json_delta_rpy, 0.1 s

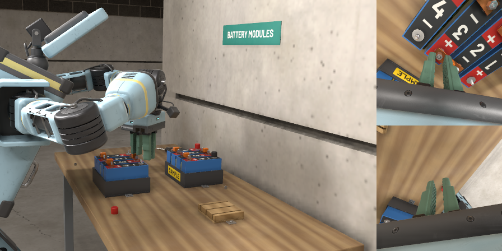R 370 -385 197, 0 0 -100, -74 -68 0, 13. L 434 -76 135, 0 0 -100, -50 87 0, 14. Base. Camera -38 -1511 495, 42 89 -17, 91 -42 3

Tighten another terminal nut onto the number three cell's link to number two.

{"left": {"position": {"x": -0.1, "y": -0.1, "z": 0.6}, "rotation": {"roll": 0.4, "pitch": 0.1, "yaw": 12.8}}}
